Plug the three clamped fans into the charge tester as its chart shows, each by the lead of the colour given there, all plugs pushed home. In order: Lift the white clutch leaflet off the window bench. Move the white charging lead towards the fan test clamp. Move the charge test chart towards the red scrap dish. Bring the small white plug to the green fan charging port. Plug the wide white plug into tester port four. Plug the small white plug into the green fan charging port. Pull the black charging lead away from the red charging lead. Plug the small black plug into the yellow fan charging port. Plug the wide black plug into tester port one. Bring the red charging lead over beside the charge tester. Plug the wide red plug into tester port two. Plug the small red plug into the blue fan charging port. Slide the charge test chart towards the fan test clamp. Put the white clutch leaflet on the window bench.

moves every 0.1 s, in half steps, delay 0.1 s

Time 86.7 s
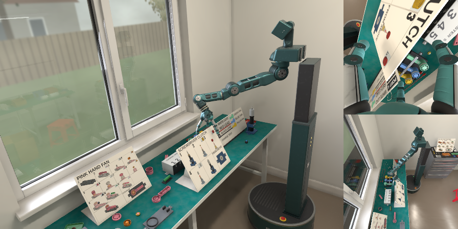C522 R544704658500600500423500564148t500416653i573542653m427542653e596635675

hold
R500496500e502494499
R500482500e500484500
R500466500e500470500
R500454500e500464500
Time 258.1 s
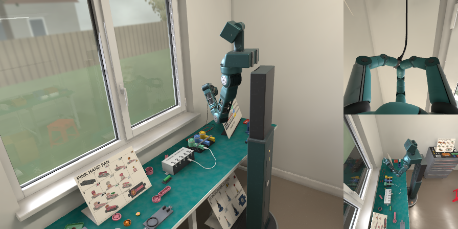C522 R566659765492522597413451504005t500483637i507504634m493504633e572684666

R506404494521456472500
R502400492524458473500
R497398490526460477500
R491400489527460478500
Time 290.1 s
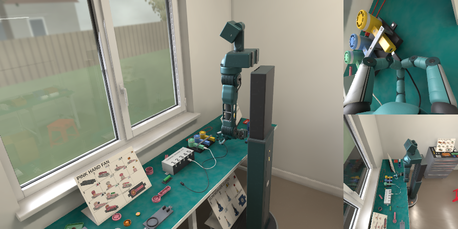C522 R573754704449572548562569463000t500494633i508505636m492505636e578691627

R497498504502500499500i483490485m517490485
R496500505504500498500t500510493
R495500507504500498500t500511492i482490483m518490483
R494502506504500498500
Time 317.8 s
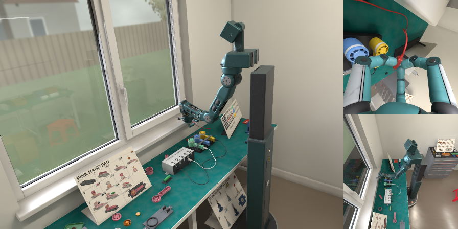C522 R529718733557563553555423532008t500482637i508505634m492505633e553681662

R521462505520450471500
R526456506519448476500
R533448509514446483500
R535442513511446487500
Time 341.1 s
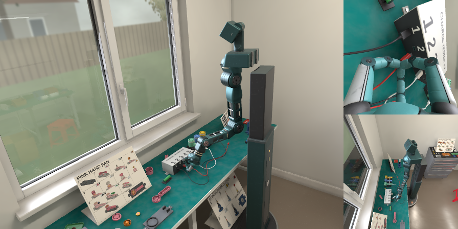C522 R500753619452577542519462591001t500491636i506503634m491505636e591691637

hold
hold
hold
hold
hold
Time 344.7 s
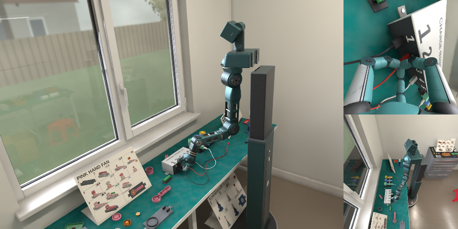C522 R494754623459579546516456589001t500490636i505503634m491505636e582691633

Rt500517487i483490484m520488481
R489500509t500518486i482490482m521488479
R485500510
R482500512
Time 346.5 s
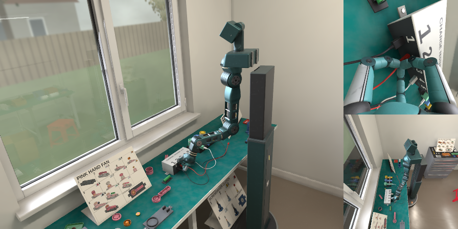C522 R494754623459579547516456588000t500491636i505503634m491505637e582691633

R504500495i486492487m517490484
Rt500516488i484491485m519489482
Rt500518486i482490482m521488479
R504500498t500518485i481489480m522487477
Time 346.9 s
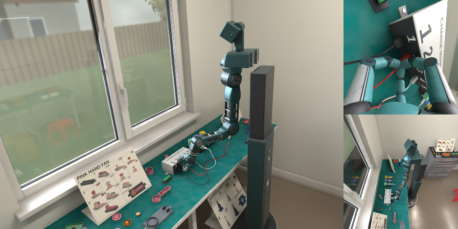C522 R494754622459579546516456588000t500491637i505503635m491505637e582691633

hold
Rt500519485
hold
Rt500517486i482489482m520488480
Rt500514489i485492487m516491485
hold
R502500499
R504500498
R504500495t500516487i483490484m518489482
R506500494t500517486i482489482m520488480
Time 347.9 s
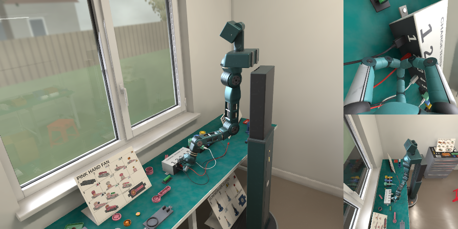C522 R495754622459579546516456588000t500491637i506503635m492505637e583691633

Rt500519484i480488479m522487477
hold
R507500496499500498500
hold
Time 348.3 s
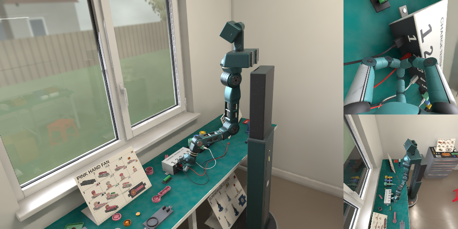C522 R495754622459579546516456588000t500491637i506503636m492505637e583691633

hold
R505500497
hold
R504500498t500514488i485491485m517490483
R502500499t500502495i497498495m505497493
Rt500494498i506504500m496502498
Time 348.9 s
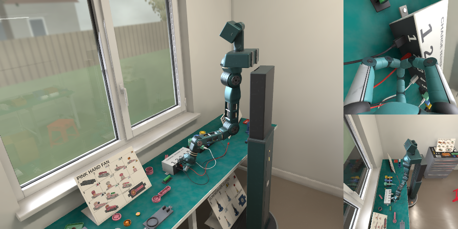C522 R495754622459579546516457589000t500491637i506503636m492505637e583691633

R500498500t500493499i508505501m494503499
Rt500493500m493504500
R500496500t500497501m496502501
R502490499t500494501i506503501m495503501
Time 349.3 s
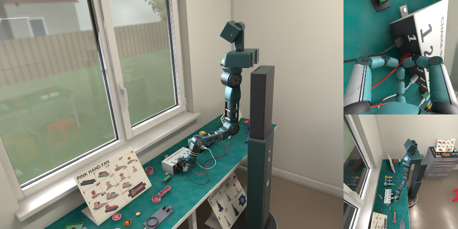C522 R495754622460579546516457589012t500485636i512507636m488507636e583691633

R504482498
R507470496t500497500
R511460499t500499500
R517460511496506497500
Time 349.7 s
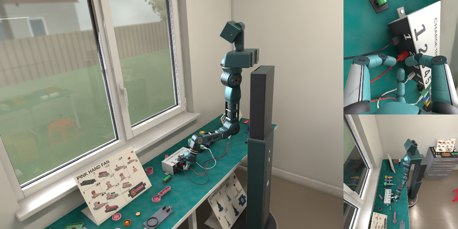C522 R496748621459579546516457589024t500480637i517510637m483510637e584691634

R524466530494512494500
R532478558492520490500
R539488579491526489500
R546494589491528487500
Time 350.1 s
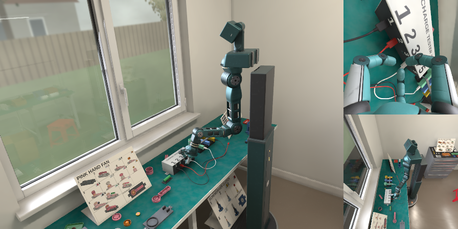C522 R501743628467583546522460589024t500479637i518510637m483510637e588691635

R553496592489528488500
R556494590490530490500
R560494588491530491500
R564494583492530493500
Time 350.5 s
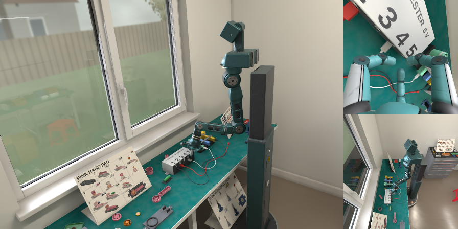C522 R515741650486589543539465585024t500479637i518510637m483510637e594690633

R566492582493530495500
R570492578494530497500
R574494576495530498500
R576498572495530498500
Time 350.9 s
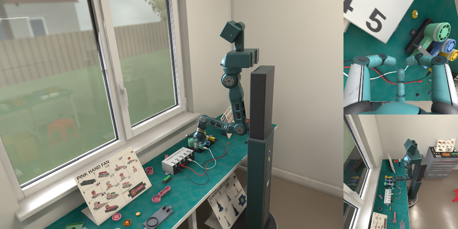C522 R530740667497592538557470577024t500479637i518510637m483510637e598690626

R579498569497532499500
R582500562498532501500
R585504558498530501500
R587510555500530500500
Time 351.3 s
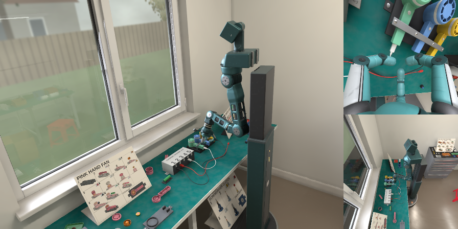C522 R548740681504594534573474563024t500479637i518510637m483510637e595689618

R591514550501532502500
R597520543500534504500
R598524537500534504500
R600528532503534505500
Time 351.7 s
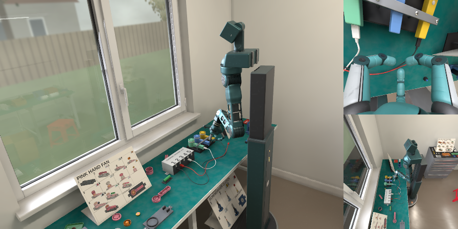C522 R568743691509594532587477544024t500479637i518510637m483510637e587689615

R599532526504534507500
R591532516503532505500
R576530510505528504500
R556522506504522503500
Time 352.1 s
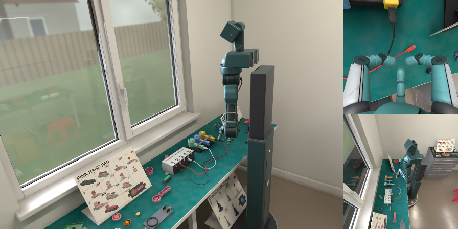C522 R588749695511594531596482521024t500479637i518510637m483510637e579689617

R535514501503514501500
R516506500
hold
hold
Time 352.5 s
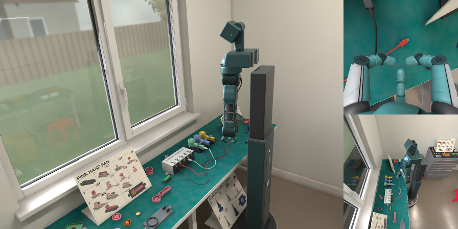C522 R594752695512594532598483513024t500479637i518510637m483510637e577690620

hold
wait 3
R497510511t500502499i498499499m502499499
R492524523502500499500t500506497i493496496m507496496
R489536534504500498500t500502500i498499499m502499499
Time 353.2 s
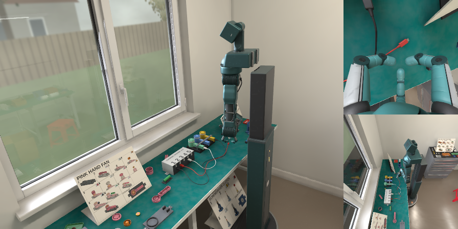C522 R594753696513594532598482513024t500480637i518510637m483510637e578690620

R489540538504500500500t500505498i493496496m506496496
R491538530t500500502i501501502m499501502
R495534516503500501500t500501499i497498499m503498499
R498526505t500498501i503502502m497502502
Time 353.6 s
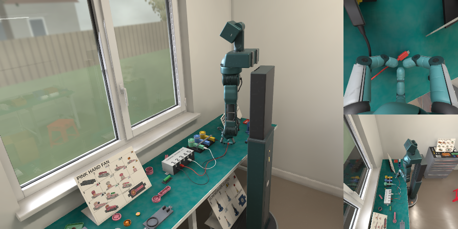C522 R592761704513593534598482512012t500485635i512507634m488507634e581691625

R500516500502500499500t500499501m498501502
R500508500507500496500
R500504500511500496500
R500504500510500497500
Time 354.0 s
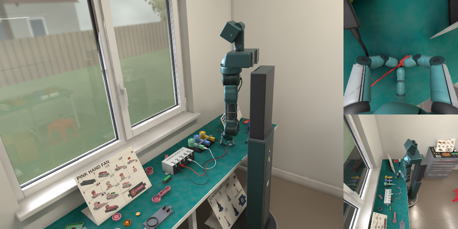C522 R592765704514592537597480512016t500484635i514508636m486508636e581691625

Rt500504501i496498501m503498501
R501506502
Rt500504501
Rt500499500i499499499m500500501
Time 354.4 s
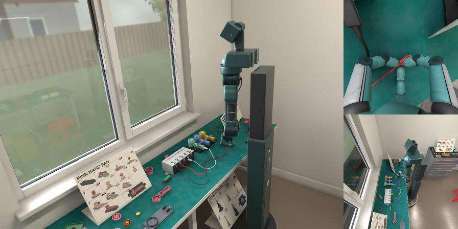C522 R592764704516590540597478511012t500487636i513507637m488507636e580690623

Rt500504497i493496496m505497496
Rt500508494i488493491m511494492
Rt500511493i485491489m514492489
Ri489494492
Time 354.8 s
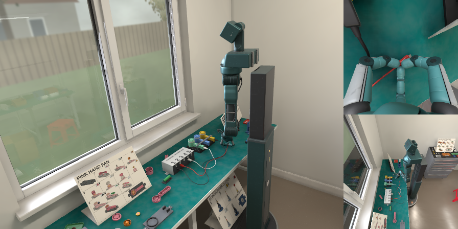C522 R592764704516590540597478511007t500488635i510506635m490506635e580690623

R498504501506500499500i491495494m512493491
R499504503513500495500i492495495m511493492
R499504503515500494500t500508495i493496496m510494493
Rt500507496m509495494
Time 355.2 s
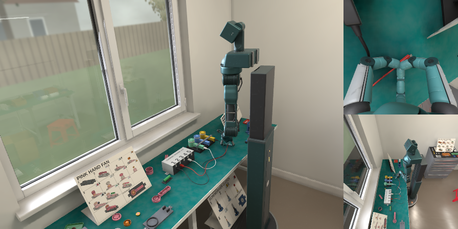C522 R592764704518588544597476510001t500490635i505503632m491505635e579690621

Rt500510493i491495493m513493490
Ri490494492m514492489
Rt500511492
hold
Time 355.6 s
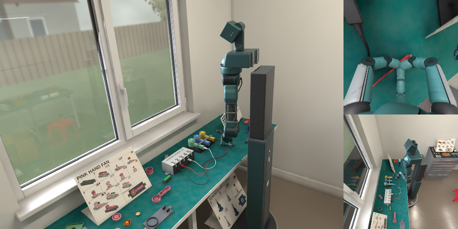C522 R592764704519586547596474509001t500490636i505503633m491505635e579690619

hold
hold
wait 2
R499500503
R501492502500500500500
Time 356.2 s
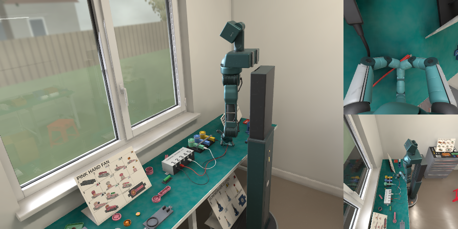C522 R592764704519586547596474509001t500490636i505503633m491505635e579690619

R500482500
R499474498t500508495i493496495m511494492
R499466498
R499460498502496499500
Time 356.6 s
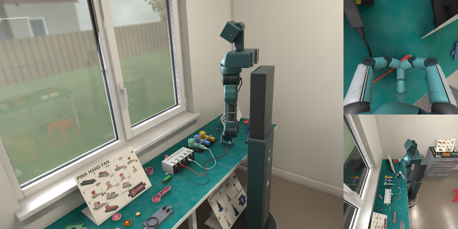C522 R592760704519586547596474509001t500490636i505503634m491505636e579690618

R493452499503486496500
R485442497506476494500
R477432492510466492500
R473426485512456489500t500509494i492495494m511493491
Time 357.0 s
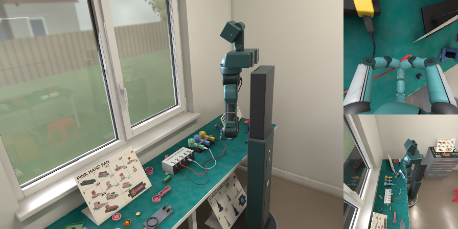C522 R590748704515584552593470520001t500490636i505503634m491505636e578689615

R474432478514452488500t500510493i490494493m513493490
R476446470514452488500t500511492i489494491m514492488
R477476467513452491500t500512491i488493490m515491487
R476504470512452493500
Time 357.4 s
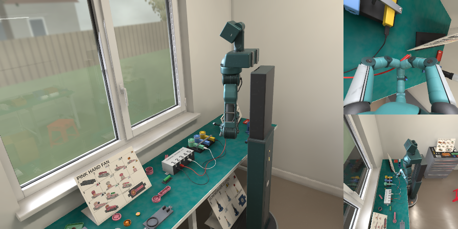C522 R584735699502577563578459547000t500490637i505503634m491505636e575687609

R470532475507452496500
R460550481501450497500
R449556487497446499500
R440556487496444500500
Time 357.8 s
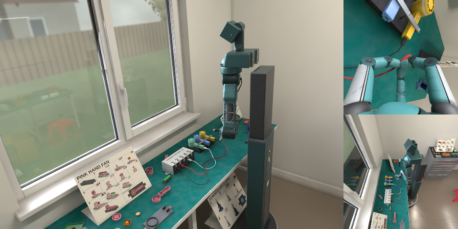C522 R576742694480575563555455571000t500491637i505503634m491505636e573686608

R443548488496448500500
R450536489496454502500
R464524492496468502500
R479514495498480501500t500509494i492495494m512493491
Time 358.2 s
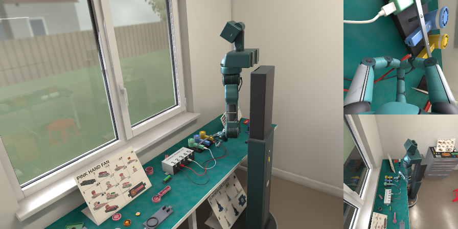C522 R563752691458576550525457587000t500491637i505503634m491505636e579688613

R491506496m511493491
hold
hold
hold
hold
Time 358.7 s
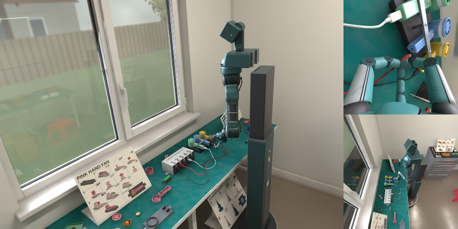C522 R561753690455576547520458588000t500491637i505503635m491505637e580689615

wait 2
R496500502500500491500
R494500501500502484500
R492500502499502482500
R494498501500502484500
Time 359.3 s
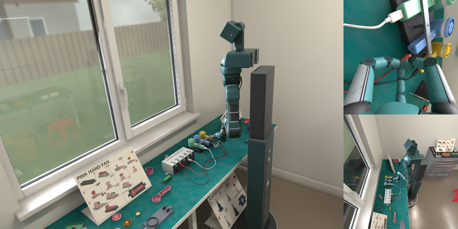C522 R561753690462580547518457588000t500491637i505503635m491505637e582689614

R496498502
R498500501501500497500
hold
hold
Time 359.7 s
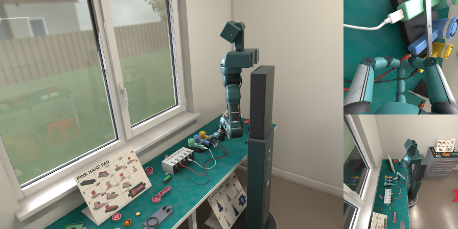C522 R560753691467582547516455588000t500491637i505503635m491505637e584689614

hold
R497500499t500511492i490494492m513492489
R495500498
R493500499m514492489
R491500500500502500500i490494491
R491502500
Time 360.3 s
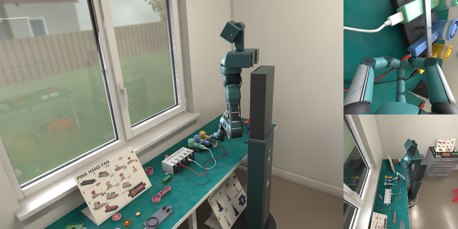C522 R559753690467582547516455588000t500491637i505503635m491505637e585689614

R494502501
R497502504
R498502505
R498504505
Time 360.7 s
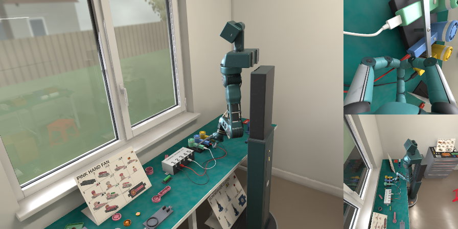C522 R558754691467582548517455588000t500491637i505503635m491505637e585689614

R498502505
R496500505
R492498507t500513490i488493489m516491486
R489498509i486492488m517490485
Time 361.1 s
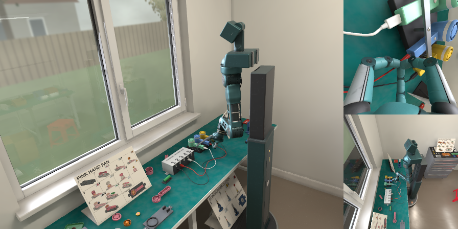C522 R558754691467582548517455588000t500491637i505503635m491505637e585689615

R488498511t500515488i485491486m519489483
R487498514
R486498517
R485498518
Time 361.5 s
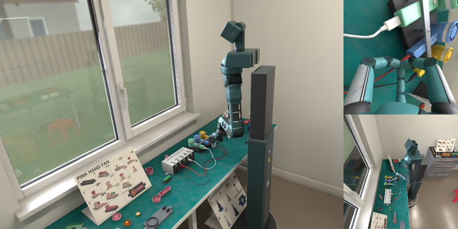C522 R557754691468582547517456588000t500491637i505503635m491505637e586689615

hold
hold
hold
hold
hold
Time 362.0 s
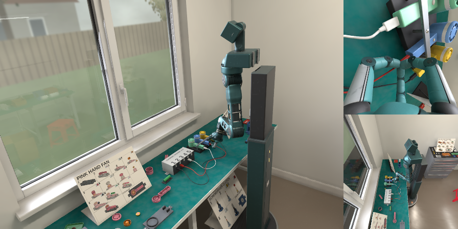C522 R557754692468582547517456588000t500491637i505503635m491505637e586689616

hold
hold
hold
hold
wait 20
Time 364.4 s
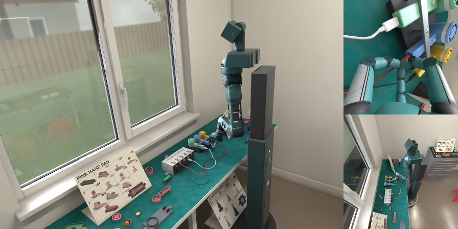C522 R557754692468582547517456588000t500491637i505503635m491505637e586689616

Rm519489482
Rt500517487i483490483m521488480
R489500513t500518485i481489481m522487477
hold
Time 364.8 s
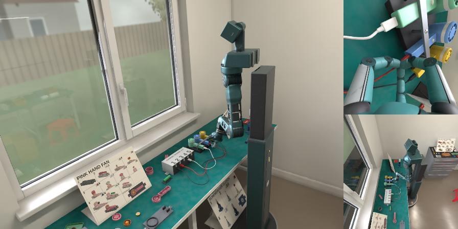C522 R556754692468582547517456588000t500491637i505503635m491505637e586689616

R485498515m523487477
R483498519
R479498521
R478498521
hold
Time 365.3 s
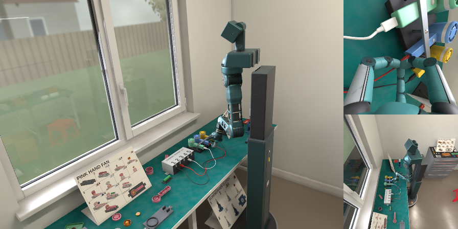C522 R556754692468583547517456588000t500491637i505503635m491505637e586689617

R478498521504498503500
hold
R495502503500500500500
R496502505501500502500
Ri481489480
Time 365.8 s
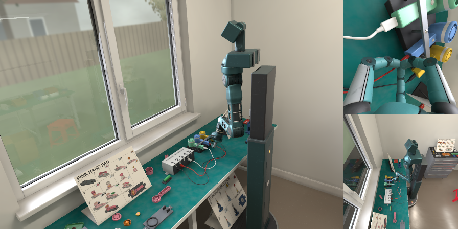C522 R556754692468582547517456588000t500491637i505503635m491505637e586689616

hold
hold
hold
R494500506502498499500
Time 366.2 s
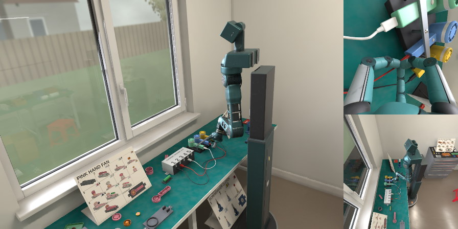C522 R556754692468582547517456588000t500491637i505503635m491505637e586689616

R496498505503498501500
R497498504
R498500501
R500500500
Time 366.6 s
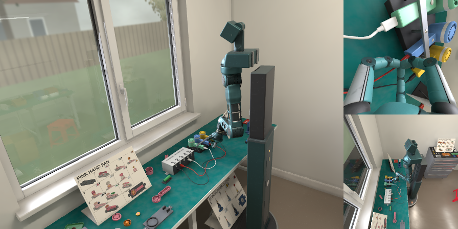C522 R556754692467581548517455588000t500491637i505503635m491505637e586689616

R502500499
R504500498t500518486i482489482m522487478
Rt500514489i486492486m518490483
Rt500515489i485491486
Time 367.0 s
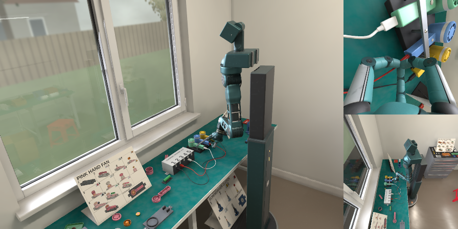C522 R556754692467581548517455588000t500491637i505503635m491505638e585689615

Rt500517487i483490483m520488480
Rt500518485i481489481m522487477
Rt500519484i480489479m523487475
hold
Rm523487476
Rt500513488i486492485m518490482
Rt500501496i499500496m504498493
Rt500491499i511506501m493504498
Rt500488500i513508502m491505499
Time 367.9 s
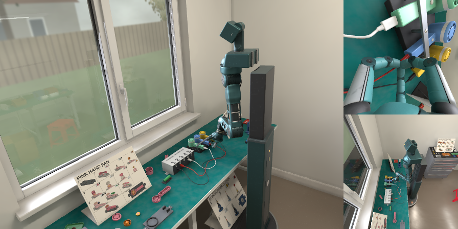C522 R557754693467581548517455588000t500491637i505503635m491505637e585689615

Ri512507503m489506501
Rt500495500i506503501m494503501
Rt500499500
hold
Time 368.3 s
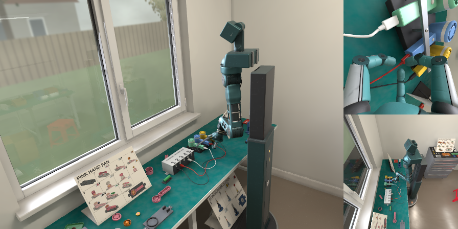C522 R557754692467581548517455588025t500479636i517510636m482510636e585689615

Rm501500500
R500498500t500501500
R501492497
R503486496t500498500i502501500m498501500
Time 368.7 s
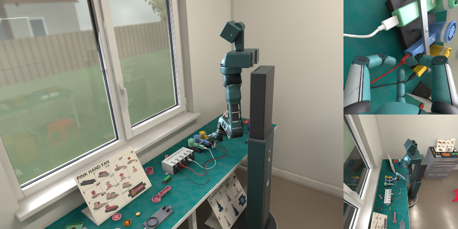C522 R557754692467581548517455588025t500479636i518510636m482510636e585689615

R504472500502498499500t500492500i507504500m493504500
R505458502504496498500
R507442512511492496500
R506430524519486494500
